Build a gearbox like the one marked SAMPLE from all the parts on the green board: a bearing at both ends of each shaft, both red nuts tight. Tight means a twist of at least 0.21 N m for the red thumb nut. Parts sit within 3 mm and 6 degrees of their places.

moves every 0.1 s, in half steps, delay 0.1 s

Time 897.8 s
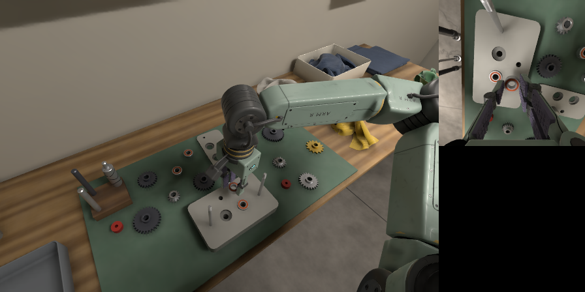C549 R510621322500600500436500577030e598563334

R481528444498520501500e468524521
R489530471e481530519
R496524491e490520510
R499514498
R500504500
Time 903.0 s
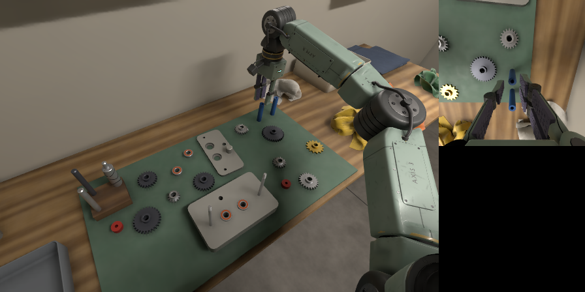C549 R542616413500600500446500584030e591575340

R500540500
R500528500500500500492
R503514500
R502508499
hold
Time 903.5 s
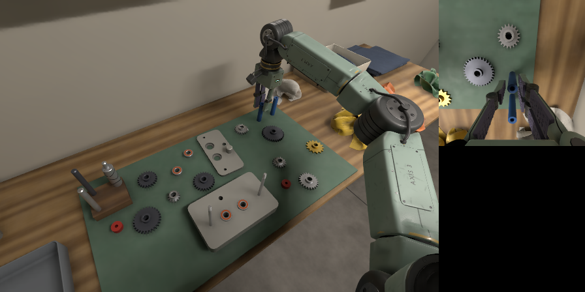C549 R543623413500600500447500585022e593579340

hold
hold
R500498500500500500486
hold
hold
hold
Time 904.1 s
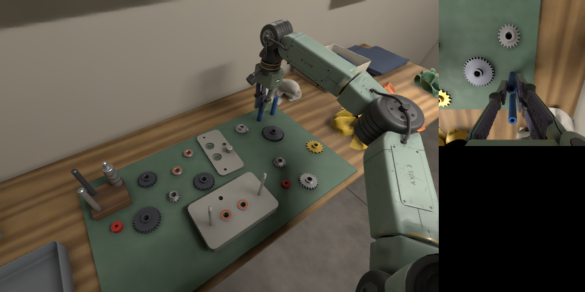C549 R543623413500600500447500585016e593579340

hold
hold
hold
hold
R500494500
